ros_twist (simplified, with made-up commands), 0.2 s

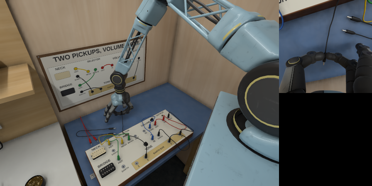R 656 -186 43, -2 4 -100, 63 78 1, 2, tips 0 -15 157, 30 102 173, 0 10 160, -30 102 173. Base. Camera 182 341 724, 44 -68 -59, -84 -55 2

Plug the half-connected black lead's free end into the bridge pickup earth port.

twist: {linear: {x: -0.084, y: 0.087, z: 0.141}, angular: {x: 0.30, y: 0.36, z: 0.35}}
gripper: {position: 0.000}
thumb: {thumb_x: 0.000, thumb_y: 0.006, thumb_z: -0.005}
index: {index_x: 0.000, index_y: -0.006, index_z: 0.001}
middle: {middle_x: 0.000, middle_y: -0.005, middle_z: -0.005}
ring: {ring_x: 0.000, ring_y: -0.008, ring_z: 0.002}
cmd_vel: {linear: {x: 0.000, y: 0.000}, angular: {z: 0.00}}
